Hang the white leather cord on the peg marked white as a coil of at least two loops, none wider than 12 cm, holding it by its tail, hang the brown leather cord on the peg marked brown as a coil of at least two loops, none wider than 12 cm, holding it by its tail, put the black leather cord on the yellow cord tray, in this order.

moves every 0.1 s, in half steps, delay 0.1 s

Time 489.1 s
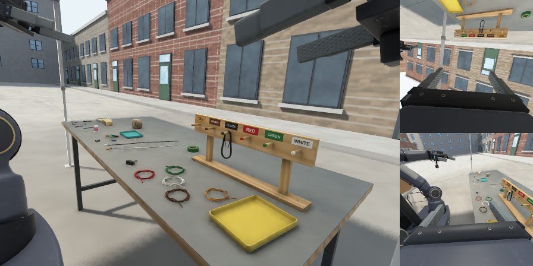C513 R519489311438524575577501564110e492457225 L416473392595523520478506597110e373457303

hold
L498500501
L501504504502502503500
R498498501 L504510512508502507500
L510516520513504510500
L512524526517506515500e499488528
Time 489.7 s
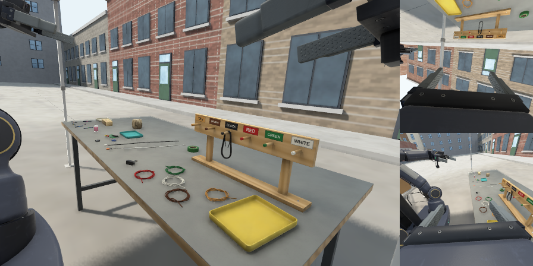C513 R519488311438524575577501564110e492457225 L417475394594526520479500598110e372456306

L516532533522510518500e501482537
L520538538526514523500e502482544
L525544542530516525500e502482552
L530552545535520529500e504482558
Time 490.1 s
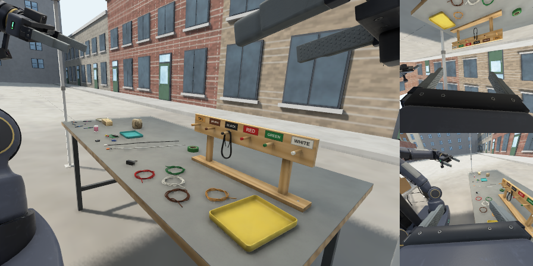C513 R519488311438524575577501564110e492457225 L422483402591538517490480597110e373453315

L532560548542526531500e505480565
L537566550544532534500e507482573
R499500498 L541572549547540534500e511482580
L543576545550544535500e517486580
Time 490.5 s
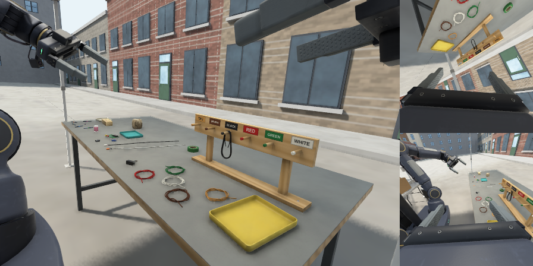C513 R519488311438524575577501564110e492457225 L430497413583554511520451585110e374449330

L547582544554550534500e520488584
L550584542556558533500e525492587
L554586537555564531500
L556586533556568530500
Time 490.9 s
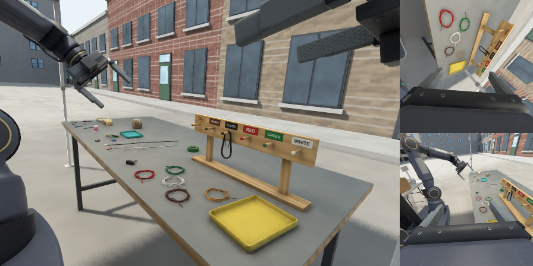C513 R519489311438524575577501564110e492457225 L440515422571570503562435544110e379447349

L562588528558572526500
L563588522556576523500
L565586515553578519500
L566584510552580518500
